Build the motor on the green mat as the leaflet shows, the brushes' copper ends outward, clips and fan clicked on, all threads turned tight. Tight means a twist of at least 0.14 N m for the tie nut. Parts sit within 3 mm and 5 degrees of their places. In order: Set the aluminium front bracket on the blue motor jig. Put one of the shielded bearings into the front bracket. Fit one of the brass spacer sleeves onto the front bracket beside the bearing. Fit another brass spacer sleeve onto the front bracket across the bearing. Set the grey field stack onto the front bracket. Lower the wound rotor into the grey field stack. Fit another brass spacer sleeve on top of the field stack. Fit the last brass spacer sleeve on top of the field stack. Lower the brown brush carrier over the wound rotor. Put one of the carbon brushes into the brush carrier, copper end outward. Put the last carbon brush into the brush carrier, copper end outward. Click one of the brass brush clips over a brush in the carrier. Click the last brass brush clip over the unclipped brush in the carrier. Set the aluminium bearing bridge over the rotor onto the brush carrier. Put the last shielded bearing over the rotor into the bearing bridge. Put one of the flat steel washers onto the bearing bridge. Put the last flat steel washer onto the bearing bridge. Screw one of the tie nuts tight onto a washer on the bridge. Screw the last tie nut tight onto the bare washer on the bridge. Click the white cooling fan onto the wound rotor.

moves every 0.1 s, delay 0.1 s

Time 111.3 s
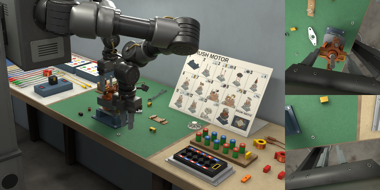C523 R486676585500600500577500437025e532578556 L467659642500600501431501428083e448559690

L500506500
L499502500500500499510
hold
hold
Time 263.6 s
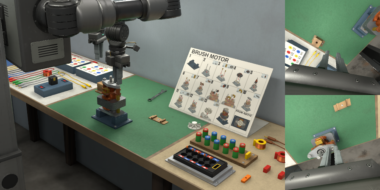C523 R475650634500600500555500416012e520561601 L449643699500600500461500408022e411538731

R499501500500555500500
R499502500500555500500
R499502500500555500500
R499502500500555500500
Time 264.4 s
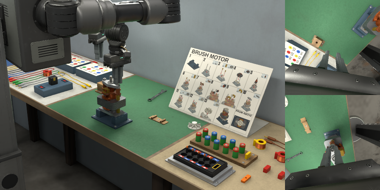C523 R475650634500600499421500439012e520565600 L449643699500600500461500408022e411538731

R499501500500555500500
R499501500500553500500
R499501500500537500500
hold
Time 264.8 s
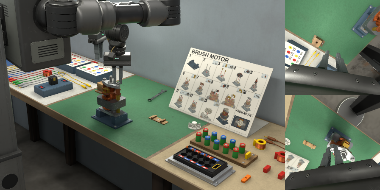C523 R475650634500600499400500499012e521567600 L449643699500600500461500408022e411538731

hold
R499501500500500500500
hold
hold
R500500500500500500509
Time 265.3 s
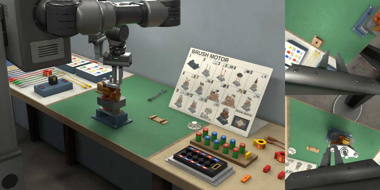C523 R475650634500600499403500522012e521568600 L449643699500600500461500408022e411538731

R499501500e499496502
R499501500500499500500e499494502
hold
R500500500500488500500e499486503
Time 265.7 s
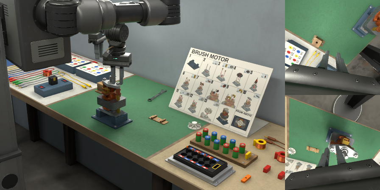C523 R474650634500600499402500522021e520567600 L449643699500600500461500408022e411538731

R500500500501466500500e494463508
R501500500501447500500e490453511
R500499500500438500500
R499500500499436500500e497486504
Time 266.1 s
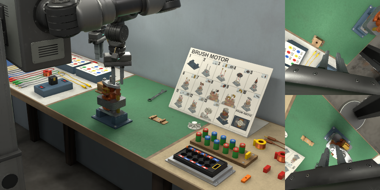C523 R475650634501600500401500483021e519555603 L449643699500600500461500408022e411538731

R500499500500435501500
R501500500500436500500
R501501499500436500500
R500500500500436500500
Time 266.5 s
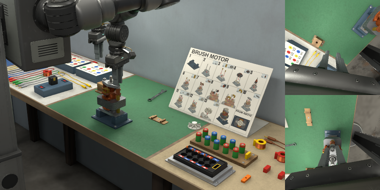C523 R475650634500600500449500414021e518552604 L449643699500600500461500408022e411538731

R499500500500437500500
R499500500500436500500
R500500500500435500500
R501500500500436500500
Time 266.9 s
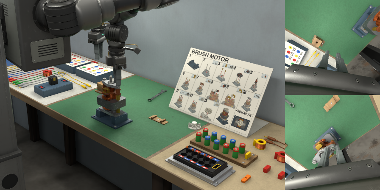C523 R474650634500600500544500410021e517551604 L449643699500600500461500408022e411538731

R500500499500437500500e498495501
R500500499500436500500
R499500500500435500500
R500500501500436500500e498494502
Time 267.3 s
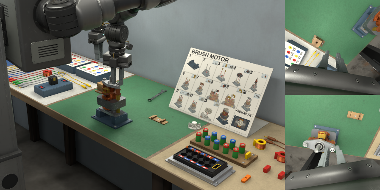C523 R475650634500600500597500475021e517550604 L449643699500600500461500408022e411538731

R500500500500436500500
R500500500500436500500
R500501500500436500500
R500500500500436500500e497494502
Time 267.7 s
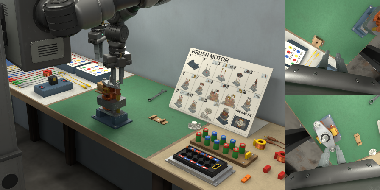C523 R474651634500600500581500559021e516548605 L449643699500600500461500408022e411538731

R500500500500436500500
R500500500499436500500
R499500500500436500500
R500500500500447500500e497495502
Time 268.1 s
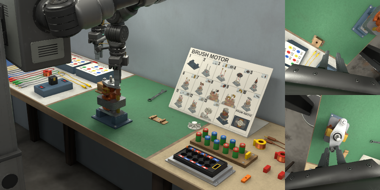C523 R475651634500600500507500600021e515546605 L449643699500600500461500408022e411538731

R500500499500470500500
R500500499500490500488
R500500500
hold
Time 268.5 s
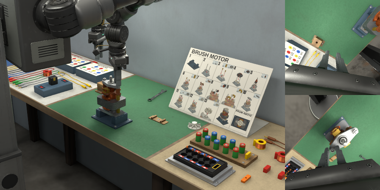C523 R474651634500600500470500595021e515545606 L449643699500600500461500408022e411538731

hold
hold
hold
R500500500500511500500
R500500500500534500500
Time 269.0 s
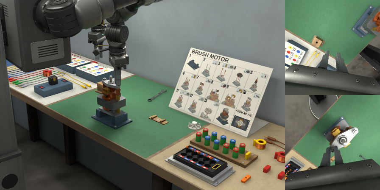C523 R475651634500600500471500596012e515545606 L449643699500600500461500408022e411538731

R500500500500554500500
R500500500500563500500e502504499
R500500500500564500500
R500500500500565500500
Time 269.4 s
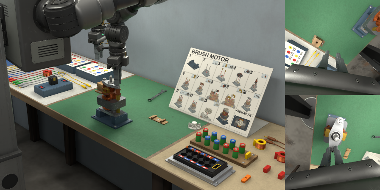C523 R475651634500600500540500592012e516546605 L449643699500600500461500408022e411538731

R500500500500565500500
R500500500500564500500e501504499
R500500500500564500500
R499500500500564500500
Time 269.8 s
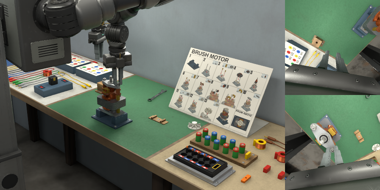C523 R475651634500600500596500528012e516549605 L449643699500600500461500408022e411538731

R499500500500565500500e503504498
R499500500500564500500
R499500500500564500500
R499500500500564500500e501505499
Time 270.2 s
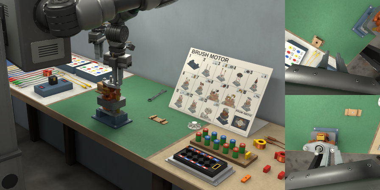C523 R475651634500600500583500444012e517550604 L449643699500600500461500408022e411538731

R499500500500564500500
R499500500500565500500
R499500500500565500500e501505499
R499500500500564500500
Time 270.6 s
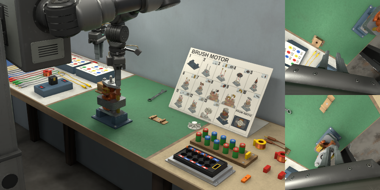C523 R475651634500600500510500400012e518552603 L449643699500600500461500408022e411538731

R499500500500564500500
R499500500500565500500e502505498
R499500500500565500500
R499500500500565500500
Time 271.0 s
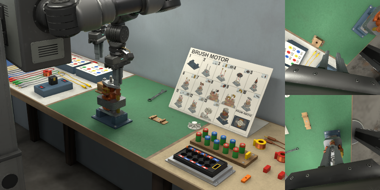C523 R475651634500600500430500429012e519554603 L449643699500600500461500408022e411538731

R499500500500564500500e501504499
R499500500500564500500
R499500501500553500500
R499500501500530500500
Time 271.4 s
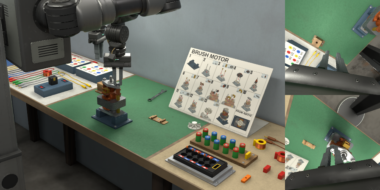C523 R475651634500600500400500497012e519556602 L449643699500600500461500408022e411538731

hold
hold
R499500500500500500500
hold
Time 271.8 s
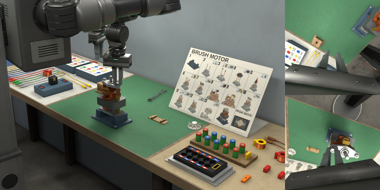C523 R475651634500600500403500524012e519557602 L449643699500600500461500408022e411538731

hold
R499500500500499500510
R499500501500499500509
hold
R500500500
